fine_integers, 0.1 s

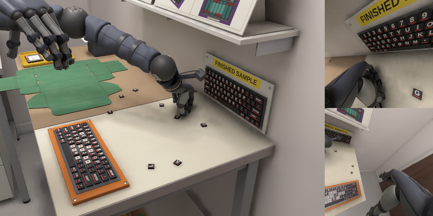R 516 34 313, 0 0 -100, 100 0 0, 96, tips 15 -12 123, 21 106 124, 4 106 125, -13 107 122, -28 104 102. L 686 470 -5, 14 0 -99, -8 -100 -1, 5, tips 18 -31 106, 18 -60 108, 6 -43 74, -10 -40 66, -21 -39 60. Base. Camera 891 -382 485, -29 83 -47, 95 32 0
51608,3416,31326,-22213,-22216,-1,9600,1495,-1204,12306,2111,10565,12424,395,10633,12532,-1254,10668,12163,-2815,10435,10223,68617,46953,-467,-31304,1215,-2256,545,1774,-3108,10595,1812,-5970,10778,626,-4337,7419,-956,-4031,6555,-2134,-3933,5953,0,0,0

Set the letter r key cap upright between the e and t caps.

51657,3452,31285,-22207,-22222,5,9600,1492,-1200,12307,2112,10562,12425,393,10631,12533,-1256,10666,12164,-2816,10434,10224,68601,46906,-676,-31322,1227,-2218,38,1774,-3508,10595,1912,-5469,10778,622,-4348,7362,-961,-4031,6558,-2116,-3934,5965,0,0,0
